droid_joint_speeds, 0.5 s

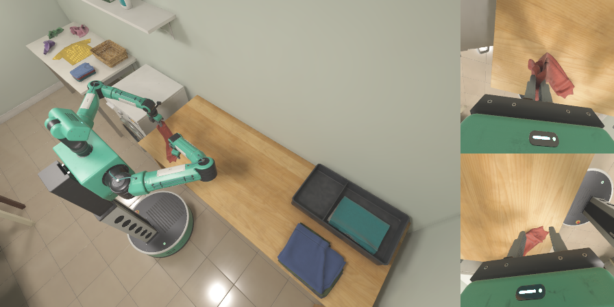R joints 93 41 -112 124 -98 60 -27, 446 -107 159, 0 21 -98, -94 -35 -7, 49. L joints 89 48 -103 115 82 -77 76, 518 207 174, 3 -1 -100, 14 -99 1, 8. Torso joints 713. Base. Camera 143 -981 1415, 35 41 -84, 66 -75 -8

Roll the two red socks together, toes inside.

[0.02, -0.01, -0.02, 0.00, 0.01, -0.02, 0.00, 0.55, 0.21, -0.08, 0.11, 0.12, 0.17, -0.17, 0.38, 0.93, -0.001, 0.000, 0.000, 0.000]
